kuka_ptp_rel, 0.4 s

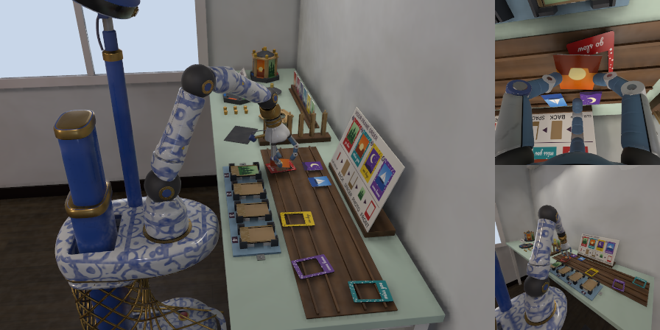R joints -16 18 21 104 -22 48 -5, 494 247 69, 27 -3 -96, 57 81 14, 50, tips 0 -35 146, 29 19 146, -26 15 146. Torso joints 439. Base. Camera 206 -1128 895, 9 85 -52, 99 -11 0

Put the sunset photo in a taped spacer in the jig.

PTP_REL {A1 8.64, A2 -15.29, A3 0.26, A4 18.65, A5 11.44, A6 -5.22, A7 -17.89}
GRIP(35.3)
